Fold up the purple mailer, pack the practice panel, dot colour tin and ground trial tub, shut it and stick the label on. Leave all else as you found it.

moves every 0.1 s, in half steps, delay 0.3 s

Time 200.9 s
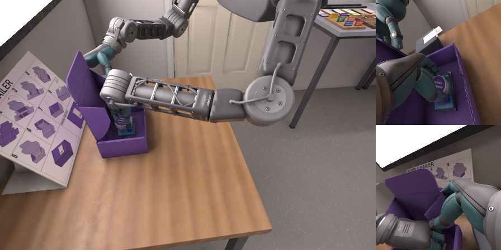C544 R425596393517557419402499479041t513506624i521563626m504561626r488563622e484591515 L446627384499600500548500412047t515490624i521430625m504426625r488433621e542573340

Rt503536492i499483493m500491495r500494497
Rt502525494i499485494m500493497r501493497
Rt501516495i499480493m500488497r500496498
Rt500513496i499480493m500489498r500499500
Rt500507498i499485495m500492499
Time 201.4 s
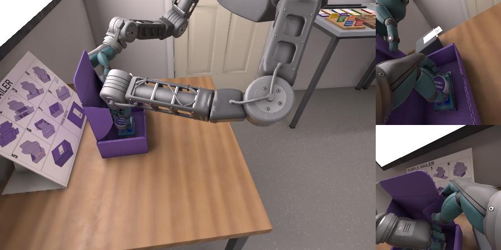C544 R426596392517557420402500479011t515529622i520554623m504555623r488555622e484591515 L446627384499600500548500412047t515490624i521430625m504426625r488433621e542573340

Rt500513497i499486495m501492499
Rt500517495i498486494m502492498
Rt500519495i497487495
Rt501523492i499486493m501492496 L506510499t499485499i499507499m500503500r500502499
Rt501526491i498484492m500491496r500499500 L507500497501502498500t499500500i500501500m500501500r500501500
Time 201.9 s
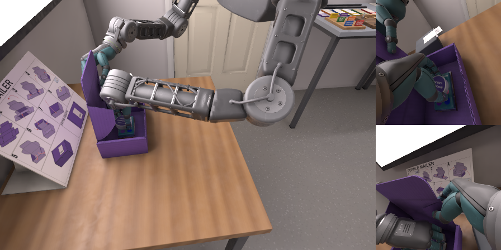C544 R425596392517557420402499479003t515529623i522546623m503547623r488551620e484591515 L446627384499600500548500412047t515490624i521430625m504426625r488433621e542573340

R498502499500500496500t502530488i497484491m499491494e489494503 L505496496t500502500i500498500m500498500r500498500
R490502496502500485500m500490494 L501496498t500504500i500496500m500496500r500496500
R479506496504500474500r500498500 L500484500t501508500i500484500m500488500r500486500
R469508493508500465500t502529489i498485492 L500462500t500512500i500479500m500484500r500477500
R465512492509498459500 L503432495t500506500i500485500r500482500
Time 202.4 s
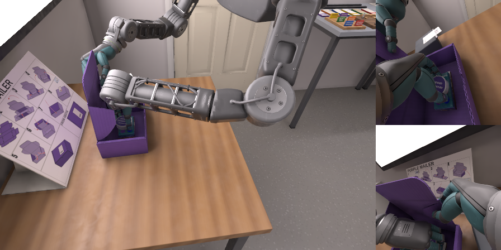C544 R425596392518557420402501479002t514528623i521544623m503546625r488551620e483590515 L447627383500600500547500412050t515493624i521429625m504426625r487432622e542572340

R465516492509498454500m501489493r500498499e447460472 L506402490t500499500r500489500
R466518493508500456500e446456476 L503386488500494500500t500495500
R471520494508500460500e461464471 L496384491498484499500
R482518496507500469500 L485390493498474496500
R491514499505500480500t501529489m501488493 L477400495498464496500
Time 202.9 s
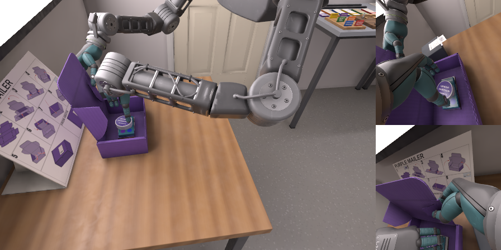C544 R417597391539552424410538480002t515529623i520544624m504546624r488548620e469581508 L448609382500600500548500412077t516500625i521409626m503409625r487409622e542566335

R498512499504500490500 L468406499498458496500
R504512500i498487493m501488492 L467410501498458496500
R506514501501500498500 L462412500498458496500
R508518502 L458414500498456496500
Ri498488494m501487492 L440438498498460496500
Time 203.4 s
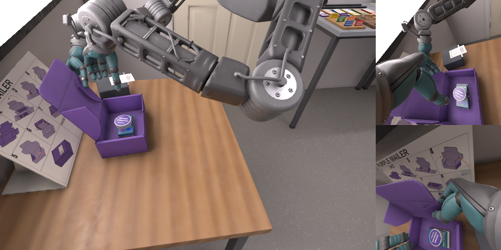C544 R413599390549546425419556481001t514528623i520544623m504546624r488548620e466577503 L442583380502600498569497428074t515498624i521409626m503408625r487408622e536560332

L414474494498466496500
R509514501 L398504491499472497500
L392522488498476499500
Rt500529489m501487491 L416548491498480499500
L460582496498486499500
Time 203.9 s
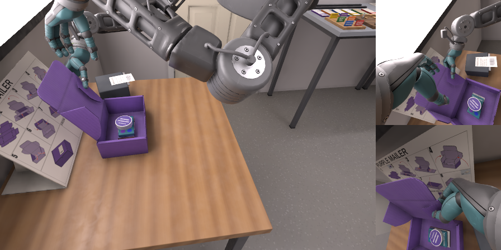C544 R413600390549545425419556481001t515528623i520544623m504545624r488548619e466577503 L426565379507600497591493459074t515498624i521409626m504408625r487408622e520552337

Rm501486490 L493582500
L504548500
hold
hold
Rt499530489i499489495m501486490
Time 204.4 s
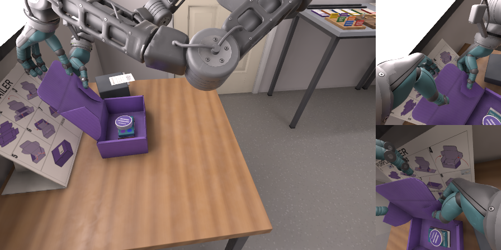C544 R413600390549545425419556481001t515528623i520544623m505545624r488548619e466578503 L409579378509600498596491474074t515498624i521409626m504408625r487408622e510553347

hold
hold
Ri499490495m502485489 L506504501
L508504502
hold
L504502500
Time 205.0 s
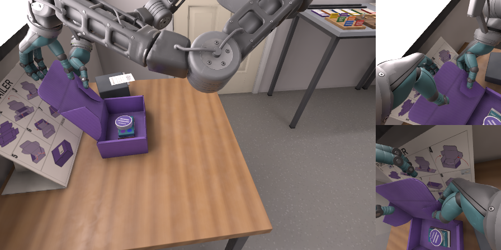C544 R413600390549545425419556481001t514528624i520543623m505545623r488548619e466578503 L409580377508600497596491473074t515498624i521409626m504408625r487408622e511554347

L504502500
Ri499491496
L512498503502498501500
L530490504502498504500
Rt498530488i497494497 L545484507502498508500
L552484506504500517500
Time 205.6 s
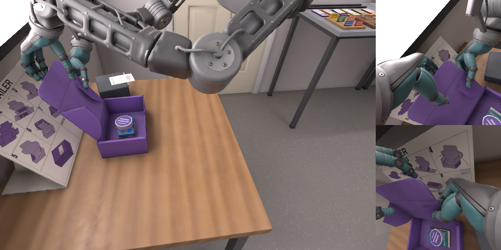C544 R413600390549545425419556481001t514528624i522543623m504544623r488548619e466578503 L410580378508600498596492474074t515498624i521409626m504408625r487408622e512554346

L557492507505500522500e572522460
R506516501t499530488i499492496 L559498508508500526500
L560508509509500531500
Ri500495498 L558522510512500538500i500506501
L553536509513500541500i500508501
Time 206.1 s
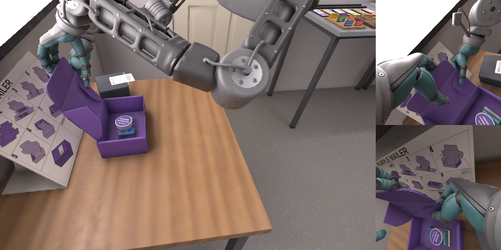C544 R414599390549545425420556480002t513526624i520542622m504543623r488548619e466578503 L422577380491600502596509475077t515498624i521404625m504408625r487408622e528560337

Rt501533488i500498499m502487490 L545548511513500543500i500509501
L533558511512502545500i501511501m501501500
Rt502535487 L524568510510502544500i501511501
R507516504502502504500 L519564512509500536500i501511501
R511510505500502512500 L517540510506500518500i501510501
